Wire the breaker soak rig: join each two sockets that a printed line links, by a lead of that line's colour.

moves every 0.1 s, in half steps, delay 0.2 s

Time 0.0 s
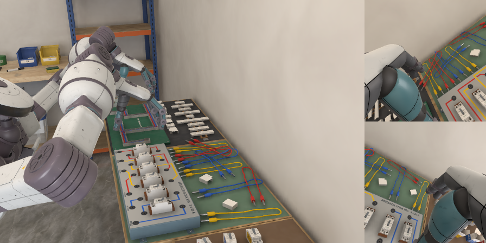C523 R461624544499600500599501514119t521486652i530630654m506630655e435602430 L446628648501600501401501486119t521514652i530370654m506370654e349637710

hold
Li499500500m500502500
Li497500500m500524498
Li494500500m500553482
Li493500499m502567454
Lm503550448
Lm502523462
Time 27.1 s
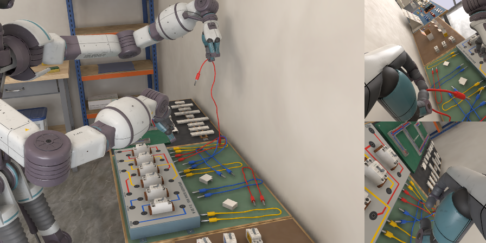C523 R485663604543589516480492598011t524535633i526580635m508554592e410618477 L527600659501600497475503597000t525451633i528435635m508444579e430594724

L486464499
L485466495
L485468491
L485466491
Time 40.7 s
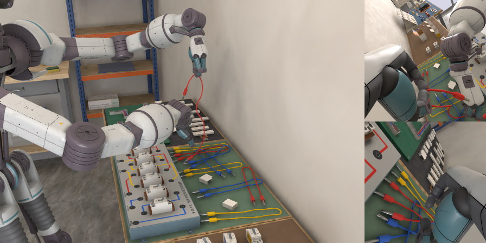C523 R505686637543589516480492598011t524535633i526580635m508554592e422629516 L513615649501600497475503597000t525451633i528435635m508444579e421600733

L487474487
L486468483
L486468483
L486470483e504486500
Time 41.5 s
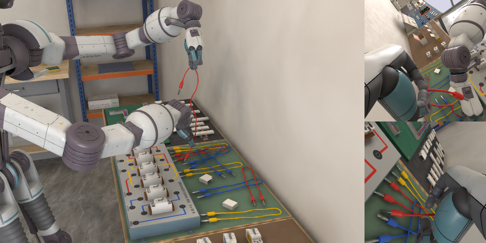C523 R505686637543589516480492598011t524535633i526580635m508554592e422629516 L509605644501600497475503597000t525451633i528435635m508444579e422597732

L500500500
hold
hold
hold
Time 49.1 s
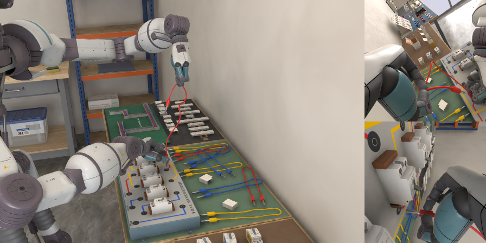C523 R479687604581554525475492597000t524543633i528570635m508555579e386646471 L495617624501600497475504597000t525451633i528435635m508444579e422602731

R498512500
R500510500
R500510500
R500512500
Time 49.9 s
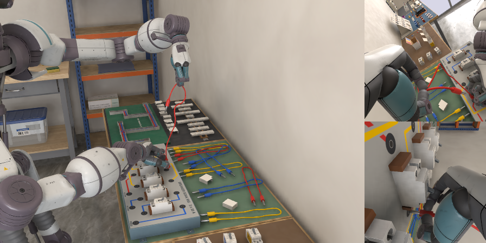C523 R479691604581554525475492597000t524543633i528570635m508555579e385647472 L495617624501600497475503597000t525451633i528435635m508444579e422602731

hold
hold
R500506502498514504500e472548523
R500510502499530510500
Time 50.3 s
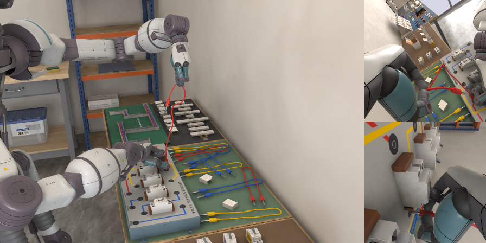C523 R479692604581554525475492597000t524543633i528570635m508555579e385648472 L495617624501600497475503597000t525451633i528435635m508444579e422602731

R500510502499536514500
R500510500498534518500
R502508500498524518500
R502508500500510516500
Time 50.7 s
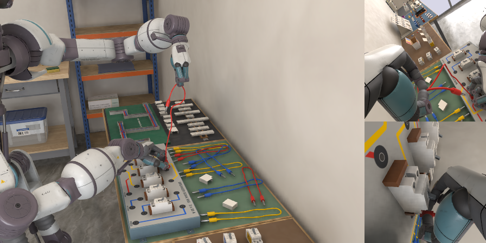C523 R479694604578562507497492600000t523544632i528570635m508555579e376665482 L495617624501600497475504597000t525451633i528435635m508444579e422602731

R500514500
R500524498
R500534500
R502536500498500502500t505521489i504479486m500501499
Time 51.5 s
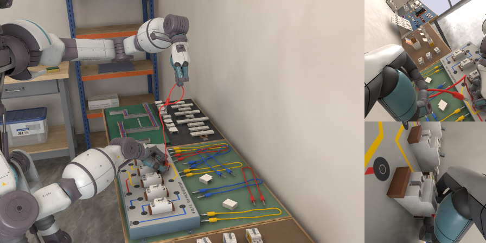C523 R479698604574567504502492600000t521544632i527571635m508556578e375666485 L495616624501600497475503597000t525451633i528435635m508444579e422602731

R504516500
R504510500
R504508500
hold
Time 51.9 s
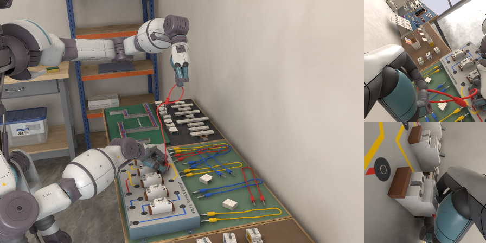C523 R479698604573568504502492600000t521544632i527571635m508556578e376666485 L495617624501600497475503597000t525451633i528435635m508444579e422602731

hold
hold
hold
R502504500t505519491i504481488
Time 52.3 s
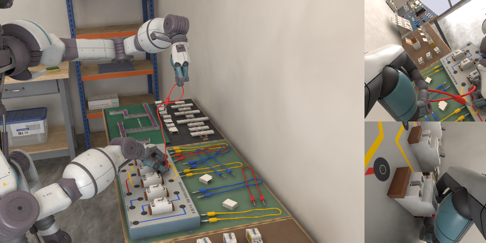C523 R479698604573568504502492600000t521544632i527571635m508556578e376666485 L495616624501600497475504597000t525451633i528435635m508444579e422602731

R502500500t503509496i502491495
R500498500t500499500i500499500
R498496500i500501500
R496482500t499499500
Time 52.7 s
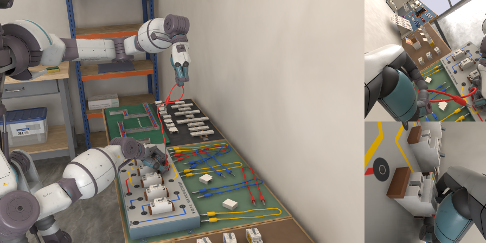C523 R479698604573568504502492600000t522544632i528571636m508556578e376666485 L495617624501600497475504597000t525451633i528435635m508444579e422602731

R490462499t500499499i500501499
R476438500t500498499i500502499
R464422502502498502500t500494500i499507500m500499502
R468406503506496501500t502493501i499509500m500499507
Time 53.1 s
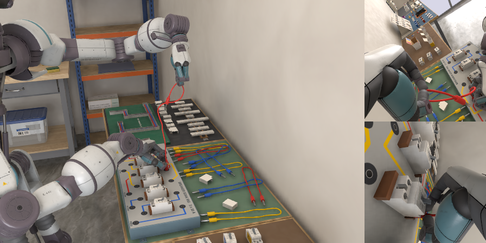C523 R476690604574568504502493600002t521542632i527572635m508556578e376665483 L495616624501600497475504597000t525451633i528435635m508444579e422602731

R478398504506492501500t502495501i499507500
R488396505508490501500t502498501m500500507
R497394508510488501500m500500507
R501394510510488501500t501500501m500500507
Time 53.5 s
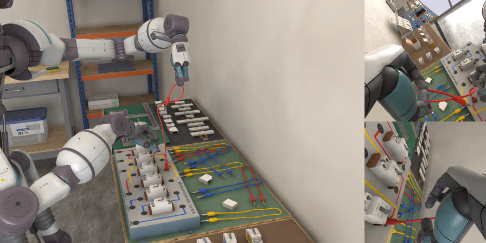C523 R470668605573568510497488599012t523536632i526581635m508555585e381657478 L495616624501600497475504597000t525451633i528435635m508444579e422602731

R503392512510488501500
R505394514510488501500m500500503
R510396517510488501500
R525408532508490501500
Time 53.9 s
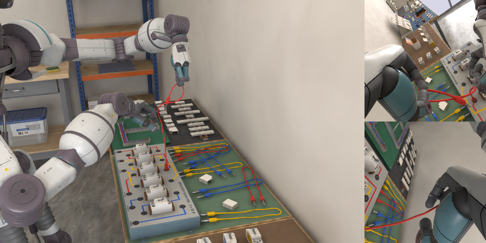C523 R471645608571567522489481597012t524535633i526581635m508555592e390645475 L495616624501600497475504597000t525451633i528435635m508444579e422602731

R539424546506492499500
R541446546504496500500
R534466537
R518482520
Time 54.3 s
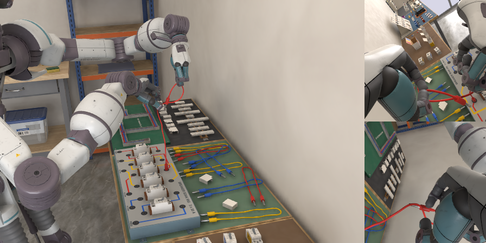C523 R478628616570566529483476596012t524535633i526581635m508555593e402636481 L495617624501600497475503597000t525451633i528435635m508444579e422602731

hold
hold
hold
hold
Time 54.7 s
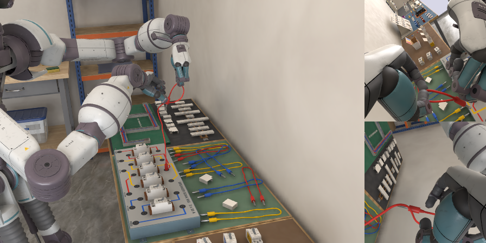C523 R480625619570566529483476596012t524536633i526581635m508555593e405635484 L495616624501600497475504597000t525451633i528435635m508444579e422602731

hold
R502502502
hold
R500502500
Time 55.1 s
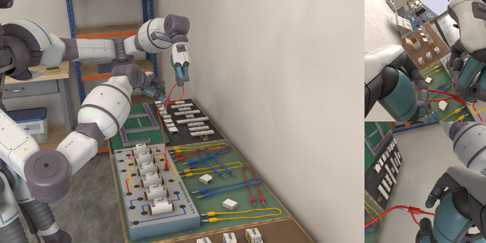C523 R480626619570566529483476596012t524536633i526581635m508555593e405635484 L495617624501600497475504597000t525451633i528435635m508444579e422602731

hold
hold
hold
hold
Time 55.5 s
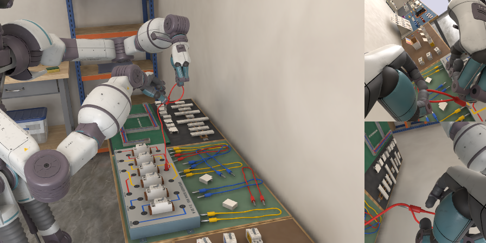C523 R480626619570566529483476596012t524536633i526581635m508555593e405635484 L495617624501600497475504597000t525451633i528435635m508444579e422602731

hold
R500500500
hold
hold
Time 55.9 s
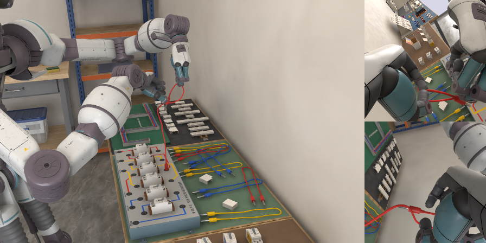C523 R480626619570566529483476596012t524536633i526581635m508555593e405635484 L495617624501600497475504597000t525451633i528435635m508444579e422602731

R495512513
R492524525502502502500
R501530530
R513530529502500502500
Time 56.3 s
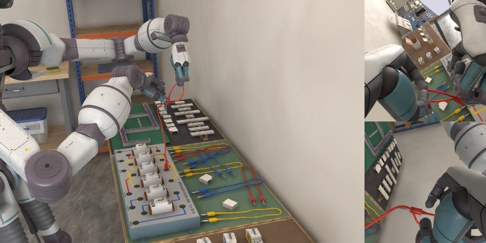C523 R479628622570566529484475596012t524535633i526581635m508555593e405637486 L495617624501600497475503597000t525451633i528435635m508444579e422602731

R522520522
R523510510
R514502503
hold
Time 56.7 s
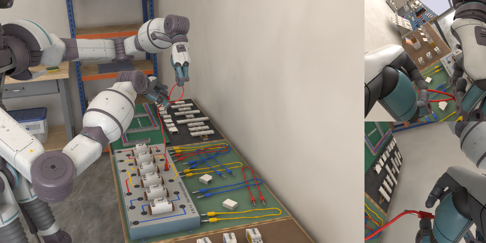C523 R483633626569566529484474595012t524536633i526581635m508555593e406639491 L495617624501600497475503597000t525451633i528435635m508444579e422602731

R500500500
hold
hold
hold
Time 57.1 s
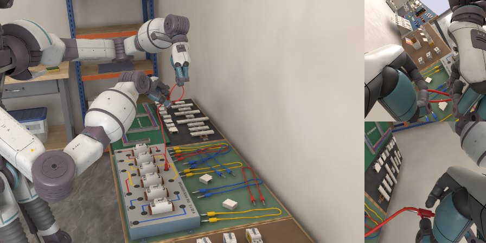C523 R484633626569566529484474595012t524535633i526581635m508555593e407639491 L495617624501600497475504597000t525451633i528435635m508444579e422602731

hold
R500498498
hold
hold
hold
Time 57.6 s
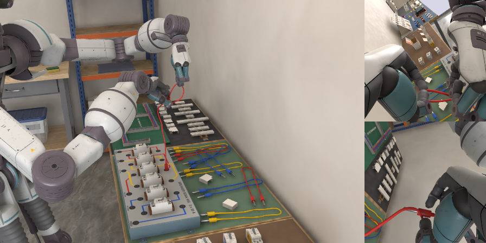C523 R484633626569566529484474595012t524535633i526581635m508555593e407639491 L495617624501600497475504597000t525451633i528435635m508444579e422602731

Rt500501500i500498500
Rt500505500i500495500
hold
Ri500495500
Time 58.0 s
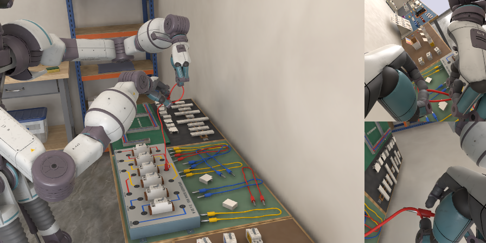C523 R484633626569566529484474595010t524537633i526579635m508555593e407639491 L495617624501600497475504597000t525451633i528435635m508444579e422602731

Ri500495500
Rt500502500i501495500
Rt500502500i501495500
Rt500504500i500500499
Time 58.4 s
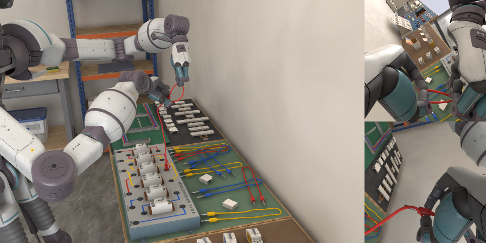C523 R484633626569566529484474595003t524540634i527574636m508555593e407639491 L495617624501600497475504597000t525451633i528435635m508444579e422602731

Rt500504498i500496498
Rt501513494i502488494m500500497
Rt503520489i504480489m500499496
Rt503522487i504479487
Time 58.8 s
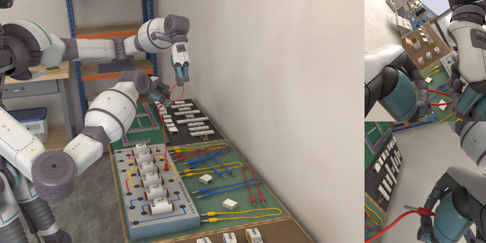C523 R484633626569566529484474595000t524542633i527572635m508555592e407639491 L495617624501600497475504597000t525451633i528435635m508444579e422602731

Ri504479488m500500496
Rm500500496
Rt504521489m500500496
Rm500500496
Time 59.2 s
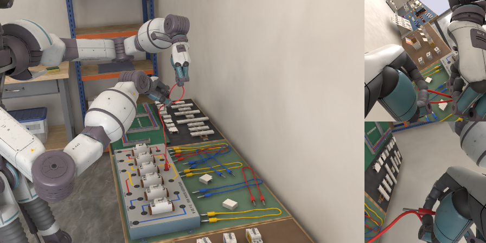C523 R484633626569566529484474595000t523544632i528570634m509554587e407639491 L495617624501600497475504597000t525451633i528435635m508444579e422602731

hold
Rm500500496
R494500503 L494500501t502485490i503513490m500501503
R488500503m500500497 L488500503t500500497i500498497m500502509
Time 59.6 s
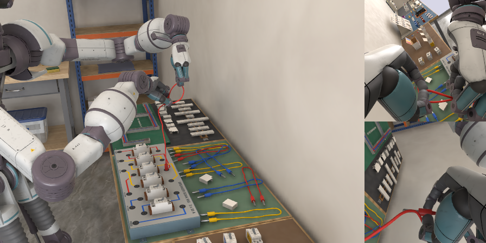C523 R484633626569566529484474595000t522544632i528570635m509554583e407639491 L495617624501600497475504597000t525451633i528435635m508444579e422602731

R480500504m500501498 L480500504t499510500i498488500m500500510
R474500505 L472500505t499512500i498486500m500500506
R465500508 L465500508t500513501i498487501m500500503e478488522
R457504510502502498500 L465498510t500506501i499495501m500500503e476486524
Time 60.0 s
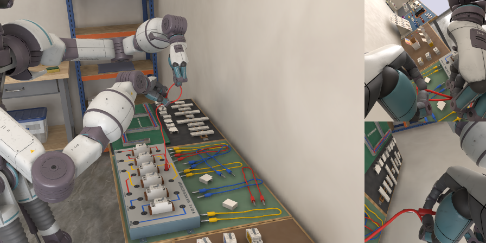C523 R480633627569566530484474595000t522544632i528570635m509555580e406640491 L491617625501600497475504597002t524458633i527425635m509445588e419602733

R447524513501502494500 L497492512t500501501m500501504
R441546514501500490500 L538490514i500502500
R439560516503500486500 L573490525t500499500m500500502
R435568516504500481500 L588500535
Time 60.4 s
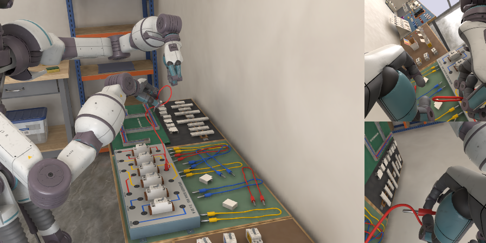C523 R469637630572563530484474595000t522544632i528570635m509555579e400649491 L491615628501600497475504597010t524463634i526420636m509446592e418600735

R431570517504500478500 L569526551
R428568519504500476500 L543554564500502500500
R426568521502500476500 L521572572500504498500
R428568521502500478500 L511578571502504498500e465506528
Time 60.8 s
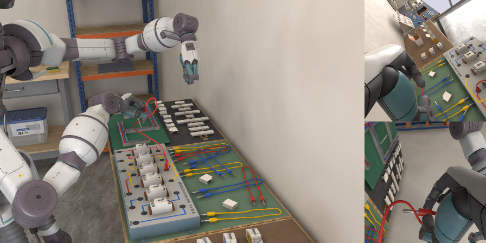C523 R455652634581550531479474594000t522544632i528570635m509555579e382667492 L506621638500600496476504597009t524463634i526421635m509446593e420602733

R434572519502502482500 L509582569502504500500
R441576514503502486500e391562519 L511582565500506500500
R455584511e407546513 L511584565500506500500
R469586509e428530507 L511580565500506500500
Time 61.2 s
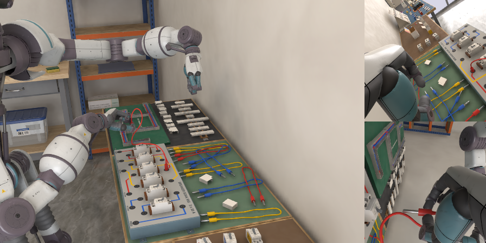C523 R440667638587538532477476594000t522544632i528570635m509555579e360681496 L508638653500600496479504598009t524463633i526421635m509446593e412605738

R484576506e452516503 L511580567502506500500
R494560503e470510501 L511586567502508500500
R500532500e488504499 L508588560
R500512500500498500500e496502498 L507594548500506500500
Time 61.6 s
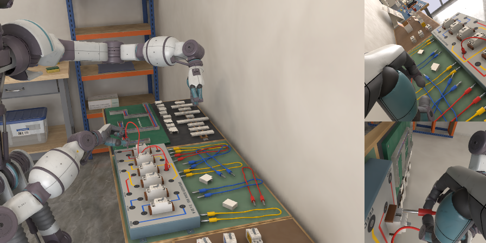C523 R436682639588537531476475594000t522544632i528570635m509555579e348686497 L510656668500600496485504599009t524463633i526421635m509446593e408608740

Re502500498 L505596532
R502498498500500500500 L502602518502504500500
L501606506
R500500500 L500602500
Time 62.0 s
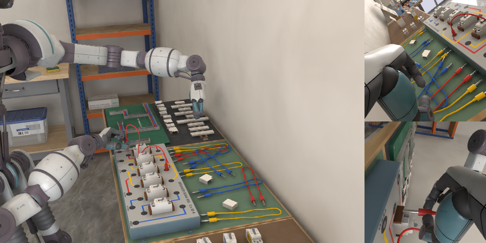C523 R436684639587536532476475594000t522544632i528570635m509555579e348686497 L511678675500600496488504599009t524463634i526421635m509446593e407614739

L500586500
L500566500e503520488
L500534500
hold
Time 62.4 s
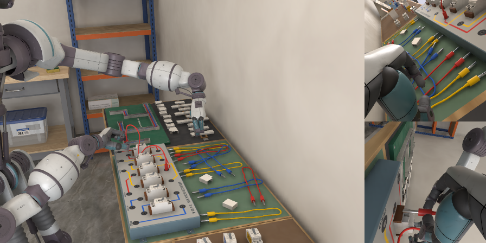C523 R436684639587537532476476594000t522544632i528570635m509555579e347686497 L511697675500600496489504599009t524463634i526421635m509446593e408622735

hold
hold
L500500500
hold
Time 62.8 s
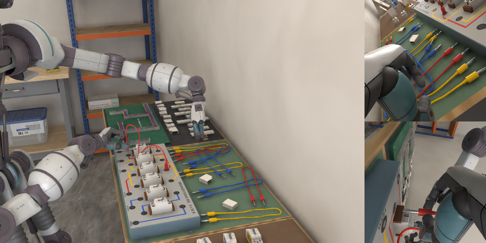C523 R436684639587536532476475594000t522544632i528570635m509555579e347686497 L511698675500600497489503599009t524463634i526421635m509446593e408622735

hold
L500502502
hold
L500500500
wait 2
R500502500
R500506502500500502500
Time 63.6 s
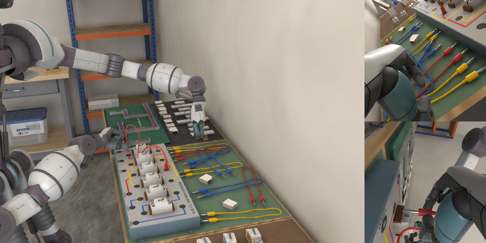C523 R436684639587536532476475594000t522544632i528570635m509555579e347686497 L511698676500600497489503599009t524463634i526421635m509446593e408622735

R498510504
R498510504498500502500
R500510502498498504500
R500510502
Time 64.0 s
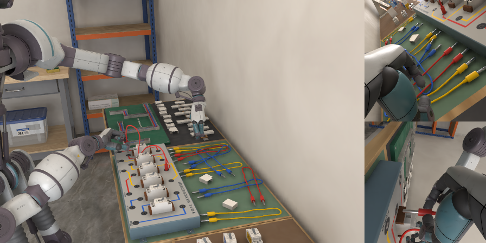C523 R436686640587538532476476594000t522544632i528570635m509555579e347686498 L511698676500600497489503599009t524463634i526421635m509446593e408622735

R500512500
R500514500
R500512500
R500510500
